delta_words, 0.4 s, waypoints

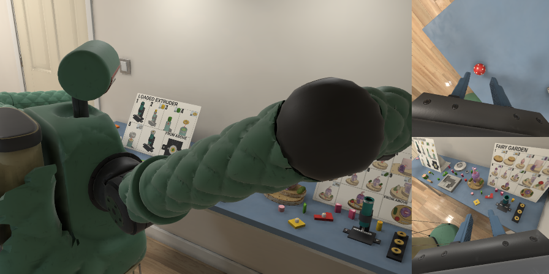R 432 406 934, -8 70 71, 99 0 12, 35. L -661 733 1854, 1 100 -1, 98 0 18, 45. Base. Camera 795, 1 36 93, 100 -2 0

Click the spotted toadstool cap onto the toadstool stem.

R right 1 tipaway 0 L left 3 down 12 away 3 tipaway 1 B500500500
